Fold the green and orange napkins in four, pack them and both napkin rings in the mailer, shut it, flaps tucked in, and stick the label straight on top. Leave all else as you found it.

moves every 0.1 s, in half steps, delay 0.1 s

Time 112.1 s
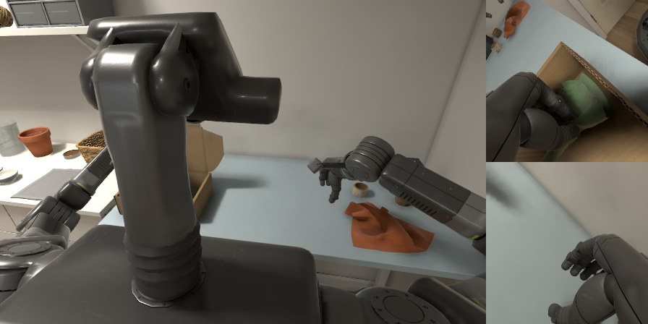C531 R554613400499599517493483598048t515515624i521579625m504578625r487579622l473581609e612589313 L436631424502599513407497537000t515462625i522448626m504451626r487453622l473451610e383607366

L462532505
L474520503
hold
L498500499
L499500498500500500500
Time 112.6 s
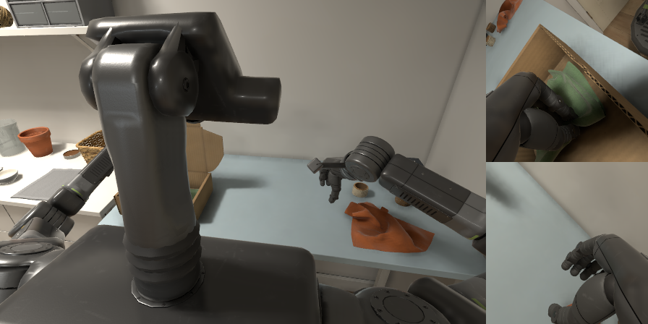C531 R554613400499599517493483598048t515515624i521579625m504578625r487579622l473581609e612589314 L429638426502599514407497537000t515462625i522448626m504451626r487453622l473451610e380608363

hold
hold
R502498501 L500498500m500506497l499499500
R505498505500498500500 Lt501491496i499502499m499498499r499492501l498493501
R508498508498496499500 Lt500509499i500486501m499480501r499479502l497479501
R510498512498496499500 L499496498t500521499i499475499m500472499r500472500l500472500
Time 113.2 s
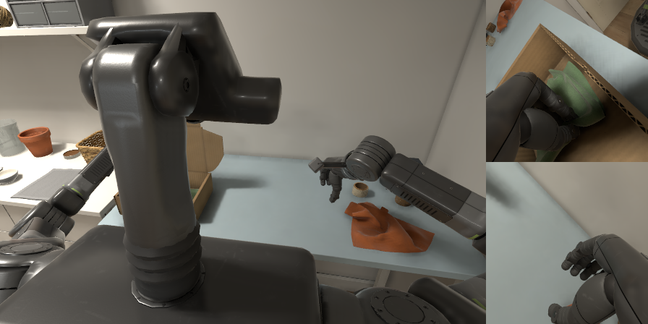C531 R555613401499599516492484598048t515515624i521579625m504578625r487579622l473581609e612589314 L429638426502599513407497537000t515462624i521446627m503447626r487445623l471444611e380608364

R513498515498496501500 Lt500525500i499475500r500480500l501480499
R515498515498494501500 L499494498t500517500i500483498m501486499r501492498l501490499
R514498515498494499500 L501488498r501494499l501494499
R514500515498494499500 L501478498t500501500m500498500
R515500517498494499500 L499458496
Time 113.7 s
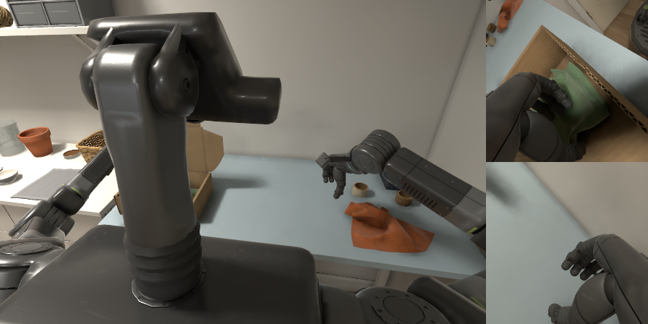C531 R559614405499599514487486598048t515515624i521579625m504578625r487579622l473581609e611589315 L429636426503599514407497537048t515485624i521422625m504422626r488423622l472421610e380608364

R515500517498496499500 L498440494
R513498515496496499500 L502422491499498498500
R515498515496496499500 L508416485499494498500e494468510
R515498515498494501500e496494509 L532428481499484498500
R515500517498494501500e498494507 L560448477498472499500
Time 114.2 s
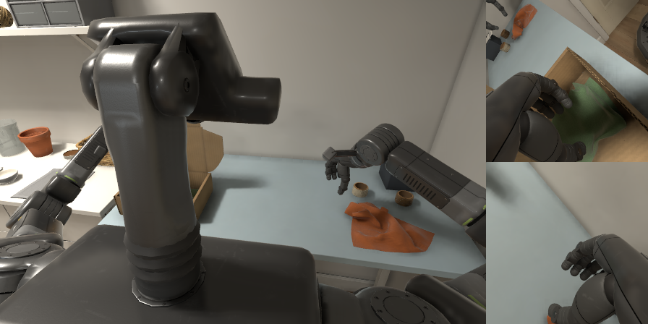C531 R563614410499599510483490598048t515515624i521579625m504578625r487579622l473581609e610588317 L432617423503599514405498532048t515485624i521421625m504422625r488421622l472420609e379601366

R515500517498494499500 L590472479498460499500
R515500517498496499500 L609490480497450497500
R515500515498496499500 L619498479496446495500
R515500515498494499500 L619500479496446495500
R513498515498494499500 L619500479497446497500
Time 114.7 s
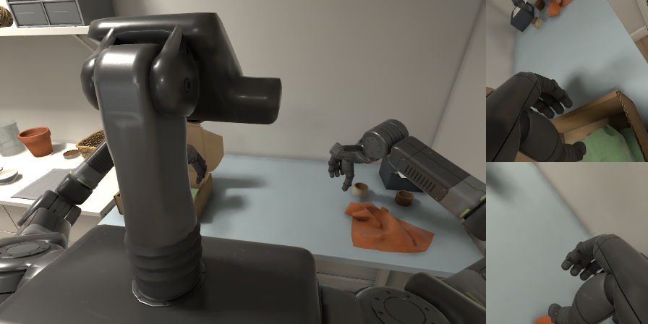C531 R566614414499600508478492597048t515515624i521579625m504578625r487579622l473581609e609588320 L456614419500599511400501494048t515485624i521421625m504422625r488421622l472420609e383604368

R513498515498496499500 L619500479495446497500
R513500515498496501500 L615498480496446495500
R515500517498494501500 L617498480496446495500
R513498517498494499500 L617498480496446495500
R513498515498496499500 L617498482496446495500
